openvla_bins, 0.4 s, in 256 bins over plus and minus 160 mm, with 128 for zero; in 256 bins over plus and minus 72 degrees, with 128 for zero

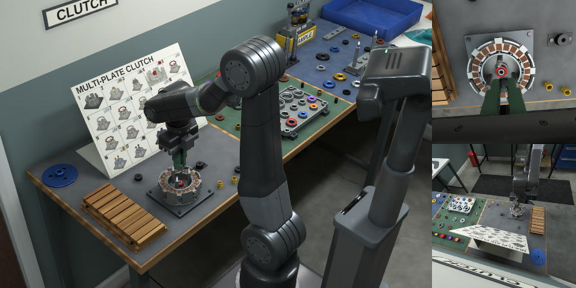R -104 55 1484, -2 78 62, 67 -45 59, 10. Base. Camera 1945, 2 -79 -62

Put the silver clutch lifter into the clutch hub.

126 139 133 128 128 128 0 128 128 128
